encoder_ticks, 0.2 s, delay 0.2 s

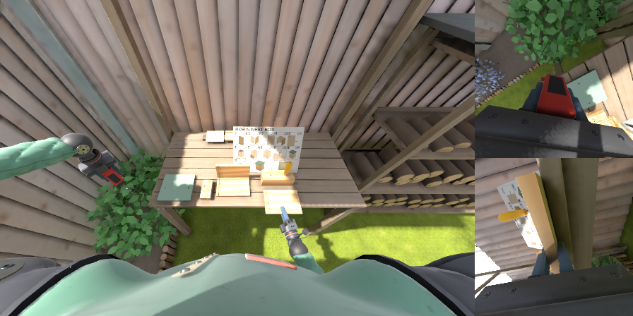R joints -34 20 -12 104 21 24 80, 447 -248 768, 98 21 0, 0 0 -100, 16. L joints 31 90 -57 118 77 -67 -104, 518 584 1011, 0 -1 -100, 71 -70 0, 42. Torso joints 892. Base. Head 0 52. Camera 130 5 1644, 62 0 -79, 0 -100 0
1662,2271,1917,3235,2285,2319,2958,16,2403,3070,1395,3390,2924,1286,867,42,892,0,0,2048,2048,2638

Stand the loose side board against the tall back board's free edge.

1659,2271,1919,3240,2286,2315,2957,0,2403,3071,1396,3391,2924,1285,867,32,892,0,0,2048,2048,2638
